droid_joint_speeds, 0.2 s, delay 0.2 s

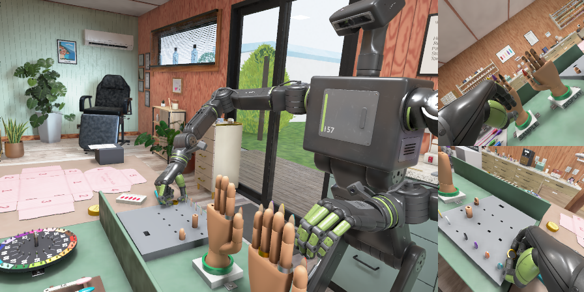R joints 78 72 -107 99 97 -20 11, 471 -303 835, -7 35 -94, 98 22 1, 10, tips 18 28 105, 18 63 106, 6 43 72, -10 40 64, -21 39 58. L joints 37 68 -72 134 -29 -49 93, 451 176 940, 63 -19 -75, -72 21 -66, 8, tips 15 -36 124, 21 -58 125, 4 -58 125, -12 -58 122, -28 -60 109. Torso joints 426. Camera 858 461 1218, -57 -80 -21, -82 57 6

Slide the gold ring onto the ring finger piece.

[0.14, 0.08, 0.05, 0.14, -0.13, -0.17, 0.18, 1.00, 0.001, 0.006, 0.000, 0.000, -0.006, 0.000, 0.000, 0.000, -0.005, 0.000, 0.000, -0.007, 0.000, 0.003, -0.006, 0.00, 0.01, 0.00, 0.01, -0.01, 0.00, 0.00, 0.92, 0.000, 0.000, 0.000, 0.000, 0.000, 0.000, 0.000, 0.000, 0.000, 0.000, 0.000, 0.000, 0.000, 0.000, 0.000, 0.000]
